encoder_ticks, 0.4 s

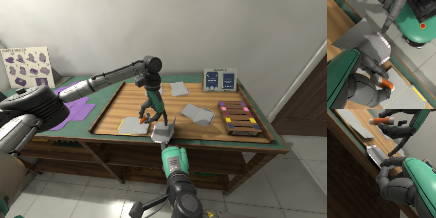R joints 55 22 -90 129 -16 -87 65, 377 92 767, 41 7 -91, 80 45 39, 0, tips 33 78 95, 29 110 121, 5 40 64, -10 38 59, -22 37 55. L joints 92 45 -77 91 92 -105 -40, 485 233 844, -23 61 -76, 10 79 61, 12, tips 15 -31 124, 21 -59 127, 4 -58 126, -22 -140 102, -20 -37 55. Torso joints 159. Base. Head 18 29. Camera 190 28 1204, 69 27 -67, 30 -95 -7
2671,2301,1029,3516,1861,1057,2788,0,33,78,95,29,110,121,5,40,64,-10,38,59,-22,37,55,3098,2560,1171,3084,3091,851,1594,12,15,-31,124,21,-59,127,4,-58,126,-22,-140,102,-20,-37,55,159,0,0,2048,2254,2381

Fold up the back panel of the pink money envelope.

2663,2281,1025,3505,1844,1034,2795,0,33,78,95,29,110,121,5,40,64,-10,38,59,-22,37,55,3100,2556,1171,3066,3086,846,1580,0,17,-43,121,21,-51,124,4,-53,123,-22,-140,102,-20,-37,55,159,0,0,2048,2253,2381
